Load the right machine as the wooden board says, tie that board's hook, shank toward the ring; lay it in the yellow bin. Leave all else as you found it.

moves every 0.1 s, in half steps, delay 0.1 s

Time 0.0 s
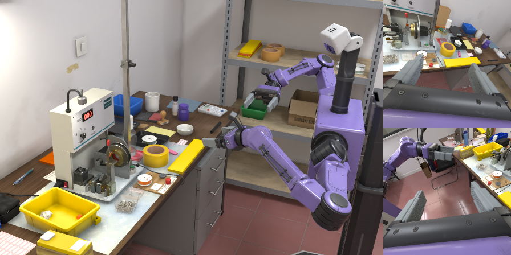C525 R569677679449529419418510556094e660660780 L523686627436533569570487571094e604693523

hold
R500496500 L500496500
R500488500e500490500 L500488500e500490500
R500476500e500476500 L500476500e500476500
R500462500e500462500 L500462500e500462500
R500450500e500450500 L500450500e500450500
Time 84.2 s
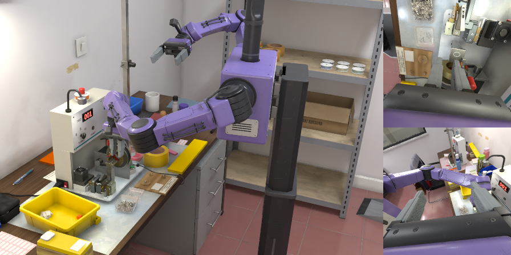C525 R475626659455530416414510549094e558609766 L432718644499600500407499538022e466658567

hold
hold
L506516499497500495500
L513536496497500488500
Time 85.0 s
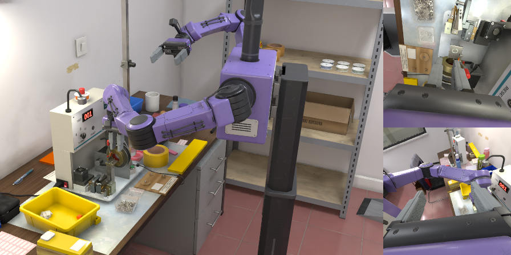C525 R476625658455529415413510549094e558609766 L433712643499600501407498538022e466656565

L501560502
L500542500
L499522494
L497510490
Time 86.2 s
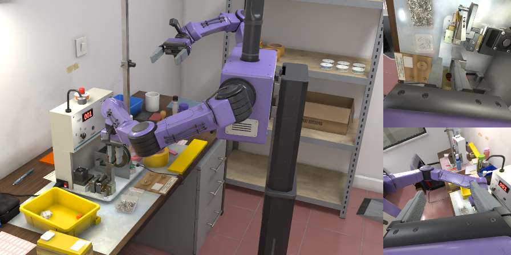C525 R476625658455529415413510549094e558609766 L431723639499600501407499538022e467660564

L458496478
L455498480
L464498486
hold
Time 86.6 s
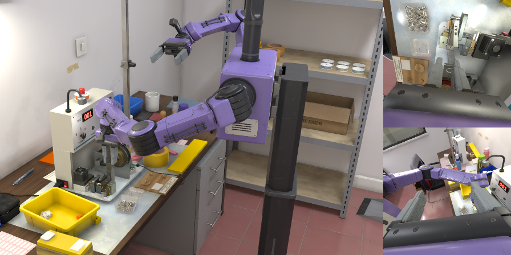C525 R476625658455529416413510549094e558609766 L426722636499600500407499538022e467659563

hold
hold
hold
L520502504
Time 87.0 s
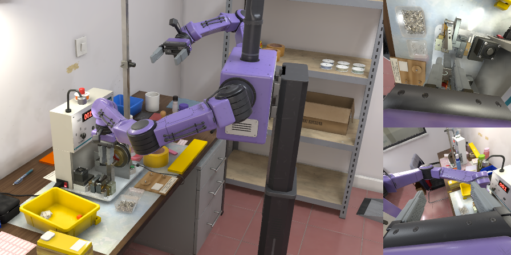C525 R476625658455529415413510549094e558609766 L423722635499600500407499538022e467658564

L536502511
L549504523
L548502535
L540504541
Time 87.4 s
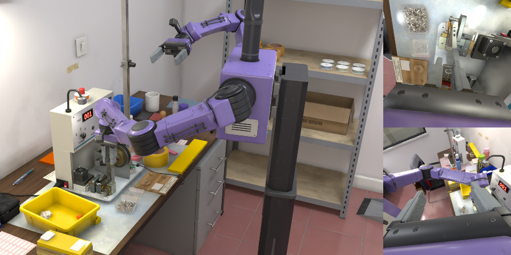C525 R476625658455529415413510549094e558609766 L427722637499600500407499538022e467659563

L529504542e501514526
L516508530
L510508520
L503508507
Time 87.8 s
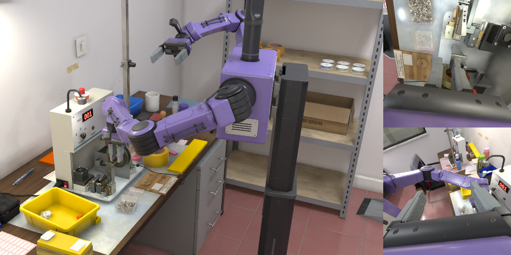C525 R476625658455529415413510549094e558609766 L432722643499600500407499538022e467660566

L502504504
hold
hold
L502504499
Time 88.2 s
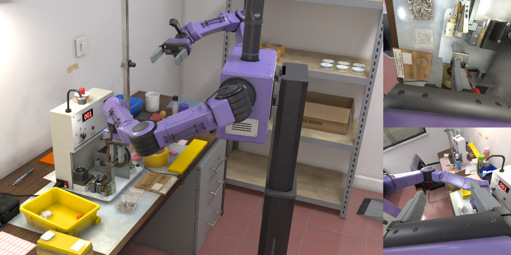C525 R476625658455529415413510549094e557609766 L433723644499600500407499538022e467661567

L501506497499500498500
L499506494
L497504488
L495502485
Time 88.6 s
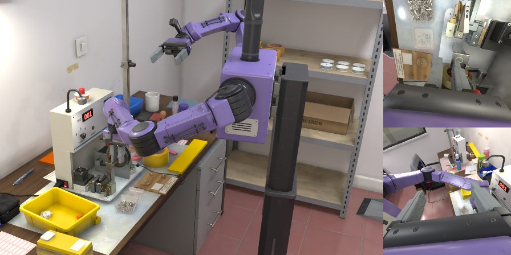C525 R476625658455529415413510549094e557609766 L433724643500600500407500538022e467662567

L494502483
L493502481
L493502481
L492498484
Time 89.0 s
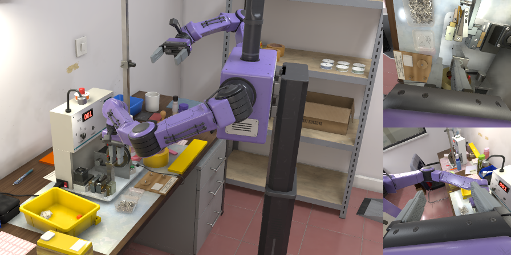C525 R476625658455529415413510549094e557609766 L432724641500600500407500538022e468661565

L491494486
L483492484
L472492478
L462494476
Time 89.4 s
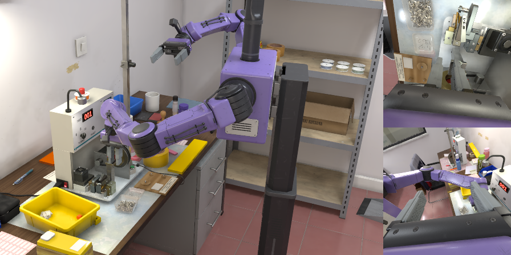C525 R476625658455529415413510549094e557609766 L431724639500600500407500538022e468661564

L457496479
L465498483
hold
hold
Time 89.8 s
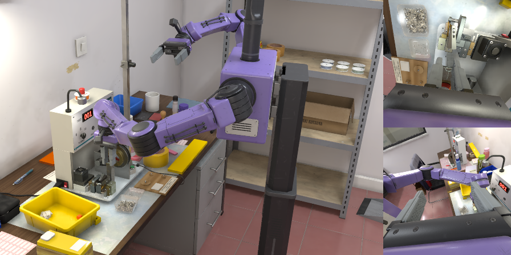C525 R476625658455529416413510549094e557609766 L425723636500600500407500538022e467659564

L497500499
hold
hold
L521500508
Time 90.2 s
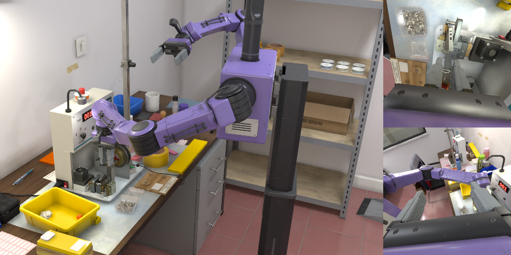C525 R476625658455529415413510549094e557609766 L424723635500600500407500538022e467659564

L541500516
L553502532
L549502543
L535506541
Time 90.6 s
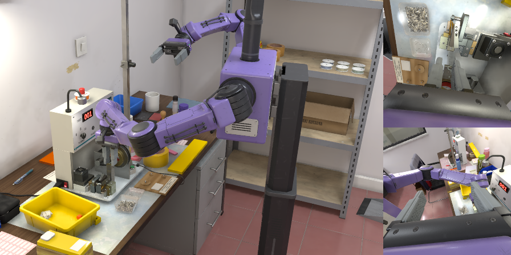C525 R476625658455529415413510549094e557609766 L428723637500600500407500538022e468660563

L521508530
L509508514
L502506499
L497502490
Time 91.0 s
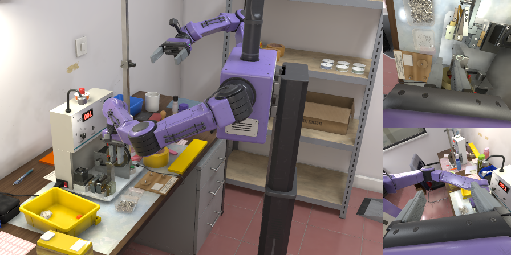C525 R476625658455529415413510549094e557609766 L433724642500600500407500538022e467661566

L496502487
L496498491
L494494492
L486492485
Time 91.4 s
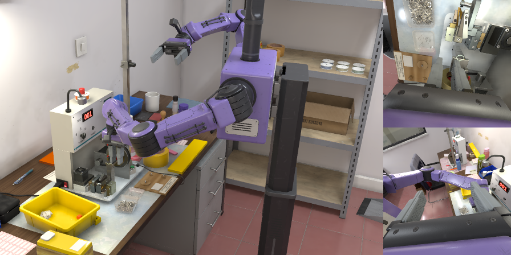C525 R476625658455529415413510549094e557609766 L432724641500600500407500538022e468661565

L474492473
L459494466
L450496469
L458498478
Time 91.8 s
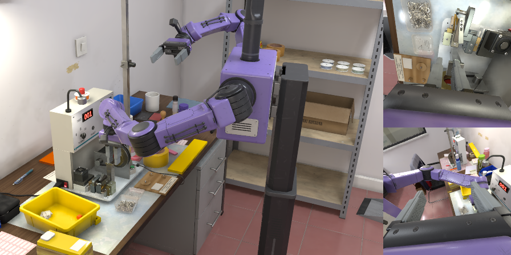C525 R476625658455529415413510549094e557609766 L429723638500600500407500538022e467660564

hold
hold
hold
hold
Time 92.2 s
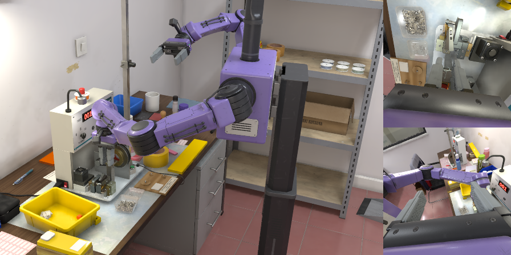C525 R475625658455529415413510549094e557609766 L424723635500600500407500538022e467659564

hold
L498508501
L499514503
L501516506
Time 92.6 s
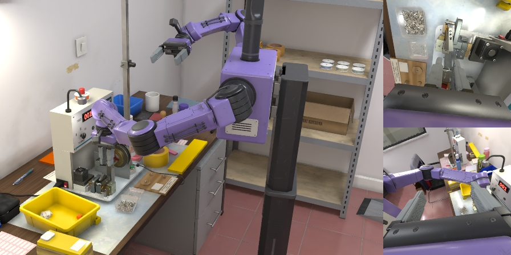C525 R476625658455529415413510549094e557609766 L424723635500600500407500538022e467659564

L502510508
L503506507
hold
hold
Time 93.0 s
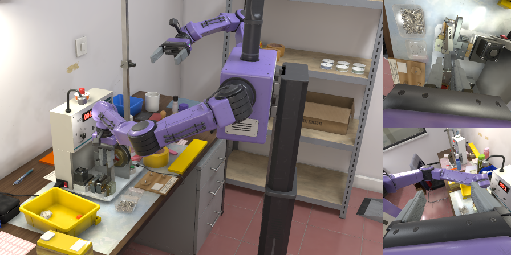C525 R476625658455529415413510549094e557609766 L424725636500600500407500538022e467660565

L501502502500500500497
hold
hold
L501500502500500500497
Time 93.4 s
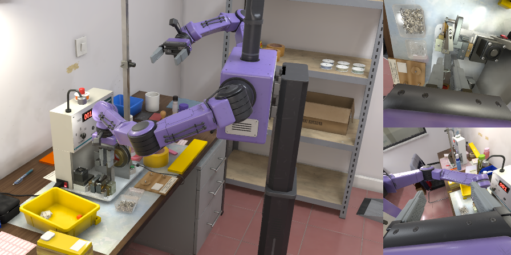C525 R476625658455530415413510549094e557609766 L424725636500600500407500538019e467660565

hold
L499500503500500500497
hold
L499500503500500500497
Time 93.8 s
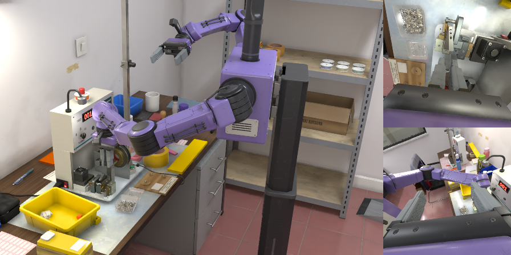C525 R476625658455530415413510549094e557609766 L424725636500600500407500538013e467660565

hold
hold
hold
L501496502503500501497
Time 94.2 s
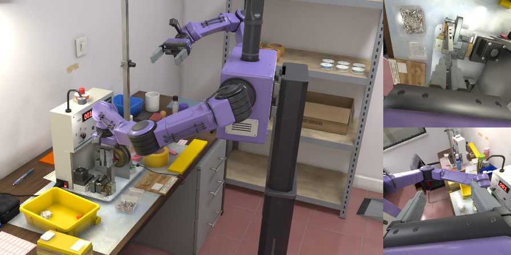C525 R476625658455530416413510549094e557609766 L424725636500600499407500538011e467660565

L502490499
L508478494
L515468486500500500500
L524460480
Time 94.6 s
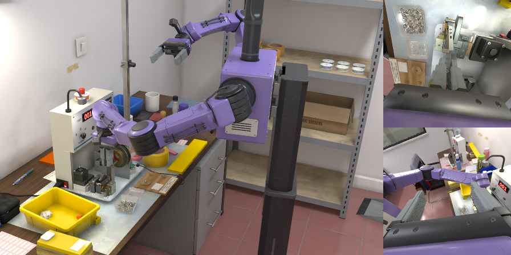C525 R475625658455529415413510549094e558609766 L424723636500600500407500538011e467659564

L526458476
L522468481
hold
hold
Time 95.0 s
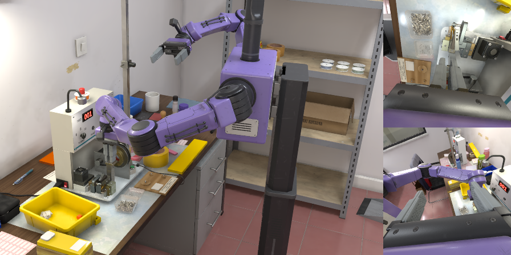C525 R476625658455529415413510549094e558609766 L428718633500600500407499538011e467657559

hold
hold
L499502461497522508500
L493508421493546517500
L480516390491566522500e532486409
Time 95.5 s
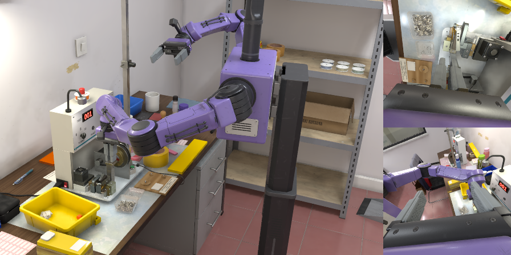C525 R476625658455529415413510549094e558609766 L428717632499600500408499539011e468656557

L467526380489574523500e537488411
L446534388487576519500
L430540396486576518500
L414538404485574516500
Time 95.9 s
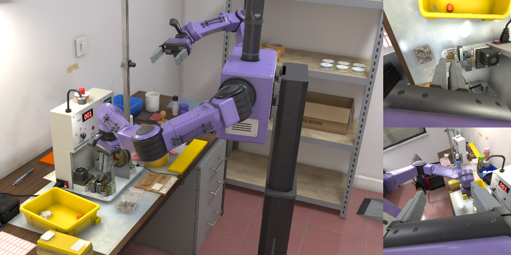C525 R476625658455529415413510549094e557609766 L424720615487599497428492569011e473654544

L405534408485574516500
L400526408485574516500
L401522404486574518500
L405518399485574520500
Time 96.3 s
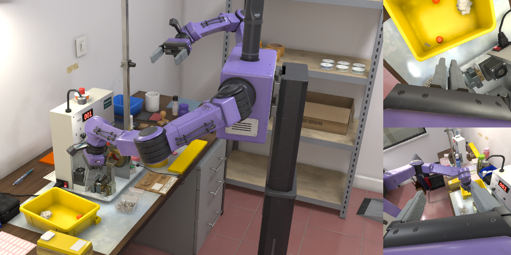C525 R476625658455529415413510549094e558608766 L410726601478597497461494592011e475653540

L413516402486570522500
L436510426490552516500
L463506456
hold
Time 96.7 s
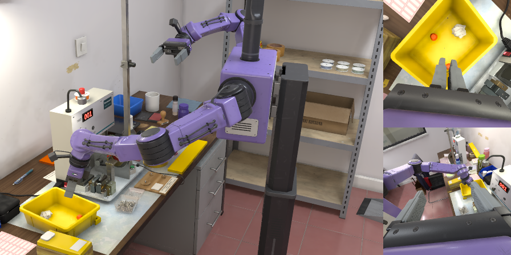C525 R476625658455529416413510549094e557608766 L397729586468595500497499600011e477652536

L495500494499504503500
hold
hold
L484538508
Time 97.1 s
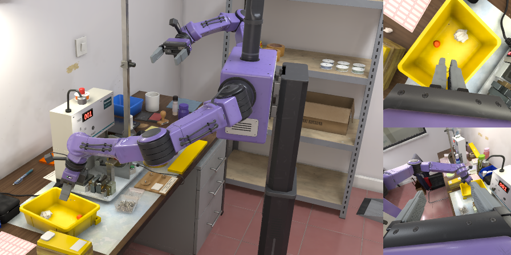C525 R476625658455529415413510549094e557608766 L395729584466594501503500600011e478652535

L469576515e482548551
L466606516e480560565
L470610512
L481598507
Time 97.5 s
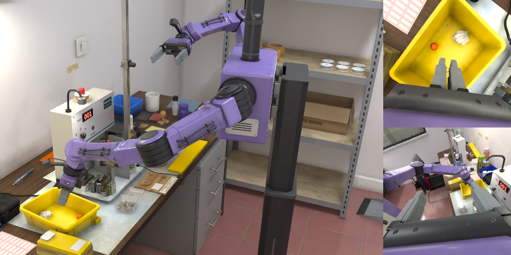C525 R476625658455529416414510549094e558608766 L392737585466594501503500600011e475657541

L488580503
L494558501
L498542501
hold
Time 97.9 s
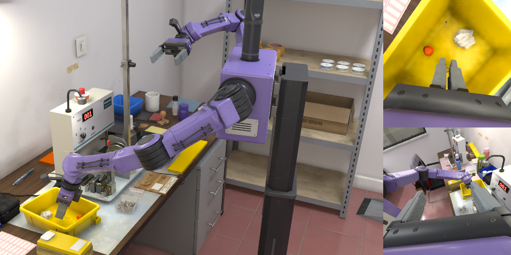C525 R476625658455530416414510549094e558608766 L389751586466594501503500600011e474663549

L500512500
hold
hold
hold
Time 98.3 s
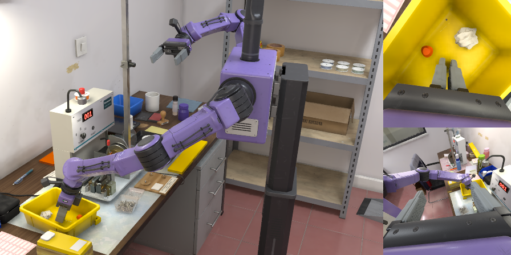C525 R476625658455529415413510549094e557608766 L389754586466594501503500600011e474665550

L500500500500500500515
hold
L500500500
hold
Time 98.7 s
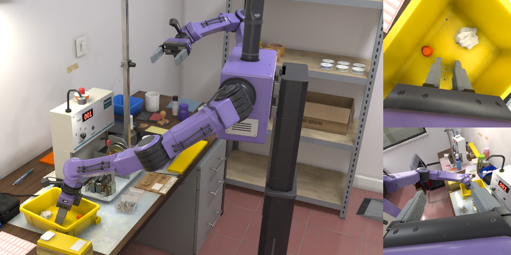C525 R476625658455529415413510549094e557609766 L389754586466594501503500600026e474665550

L500492500
L500480500
L502454499500500500513
L508422498
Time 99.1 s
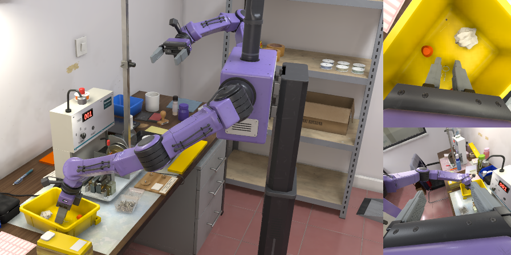C525 R476625658455529415413510549094e557609766 L389753586466594501503500600026e474664550

L517396498500500500519
L529382500
L541380498500500500510
L553382499
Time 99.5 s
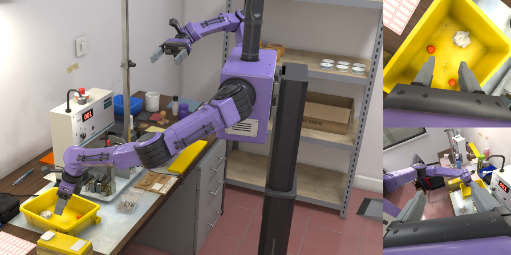C525 R476625658455529415413510549094e557609766 L391740586466594501503500600050e475658542

L553402499
L538436500
hold
L509490500
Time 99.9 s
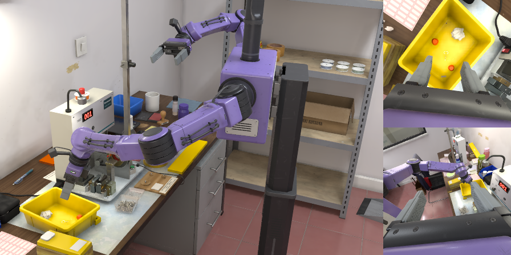C525 R476625658455529415413510549094e557609766 L398724586465594501503500600060e479650533

hold
hold
hold
hold
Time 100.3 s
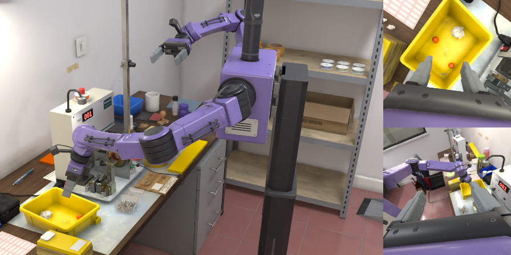C525 R475625658455529415413510549094e557609766 L399723586466594501503500600060e479649532

hold
hold
hold
hold
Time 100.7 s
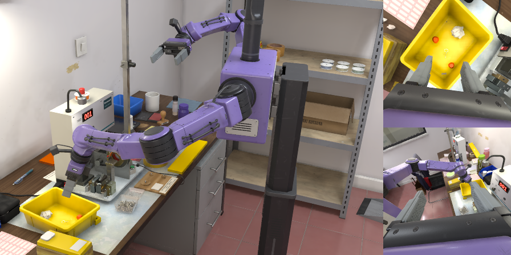C525 R476625658455529415413510549094e557609766 L399723586466594501503500600060e479649532

hold
hold
hold
hold
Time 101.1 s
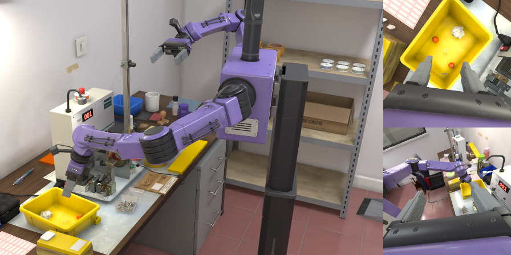C525 R476625658455529415413510549094e557609766 L399723586466594501503500600060e479649532

hold
hold
hold
hold
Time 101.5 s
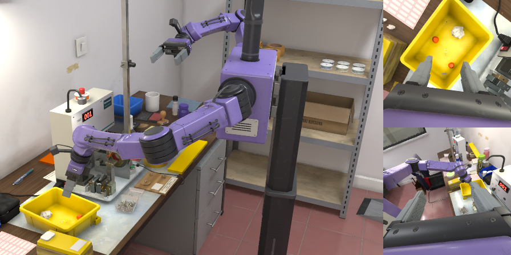C525 R476625658455529415413510549094e557609766 L399723586466594501503500600060e479649532

done
